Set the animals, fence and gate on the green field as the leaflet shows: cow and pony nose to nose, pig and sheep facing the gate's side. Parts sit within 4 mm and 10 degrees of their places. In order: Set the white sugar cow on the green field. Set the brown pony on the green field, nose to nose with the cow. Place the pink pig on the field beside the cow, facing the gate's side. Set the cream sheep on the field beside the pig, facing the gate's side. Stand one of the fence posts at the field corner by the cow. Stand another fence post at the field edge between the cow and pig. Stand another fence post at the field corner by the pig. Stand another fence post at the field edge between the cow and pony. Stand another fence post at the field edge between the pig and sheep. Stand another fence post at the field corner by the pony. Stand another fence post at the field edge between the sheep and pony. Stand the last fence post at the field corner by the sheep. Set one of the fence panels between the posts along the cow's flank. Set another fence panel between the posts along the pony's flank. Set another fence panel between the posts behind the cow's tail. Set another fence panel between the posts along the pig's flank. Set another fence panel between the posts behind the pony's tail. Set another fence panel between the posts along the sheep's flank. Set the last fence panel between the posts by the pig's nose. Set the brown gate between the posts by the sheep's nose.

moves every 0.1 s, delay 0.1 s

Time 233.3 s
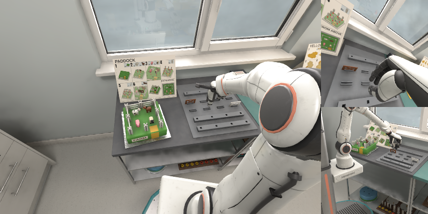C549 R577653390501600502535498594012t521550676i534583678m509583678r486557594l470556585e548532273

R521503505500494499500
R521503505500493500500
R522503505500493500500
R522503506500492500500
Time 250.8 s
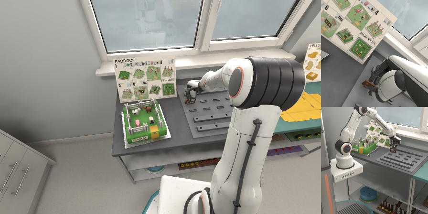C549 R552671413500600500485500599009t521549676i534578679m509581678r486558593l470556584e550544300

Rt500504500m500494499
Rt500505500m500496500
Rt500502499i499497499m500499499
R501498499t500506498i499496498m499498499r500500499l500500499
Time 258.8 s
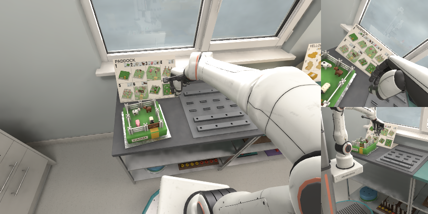C549 R521624380499600505481494598008t521552677i534581678m509581678r486557593l470555585e544529248

hold
R501500500t500498499i500502500m500502499
Rt500492499i500508500m500508499
Rt500487500i500513500m500513500
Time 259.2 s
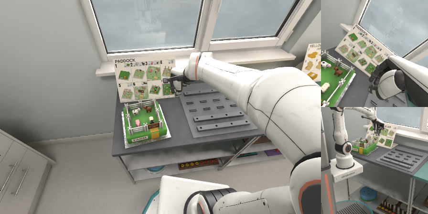C549 R521624380499600506481494598008t521552677i534581678m509581678r486557593l470555585e544529248

Rt500483500i500516500m500516500
Rt500484500i500516500m500515500
Rm500510500
Rt500495500
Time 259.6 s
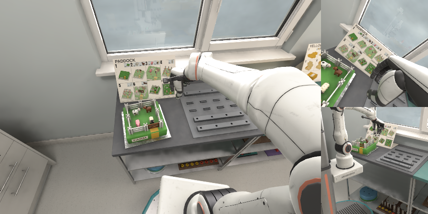C549 R521624380500600506481494598048t521532676i534601678m509601677r486557593l470555585e544529248

hold
hold
hold
hold
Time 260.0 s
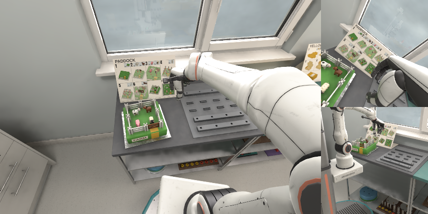C549 R521624380500600506481494598053t521529676i534604678m509604678r486557593l470555585e544529248

hold
hold
hold
hold
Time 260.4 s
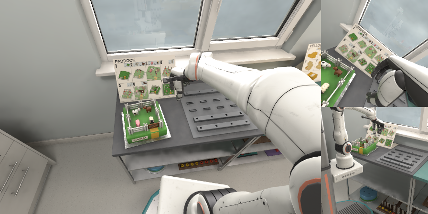C549 R521624380500600506481494598053t521529676i534604678m509604678r486557593l470555585e544529248

hold
hold
hold
hold
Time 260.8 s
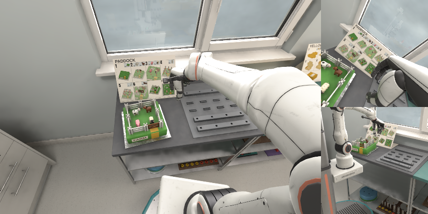C549 R521624380500600506481494598053t521529676i534604678m509604678r486557593l470555585e544529248

done
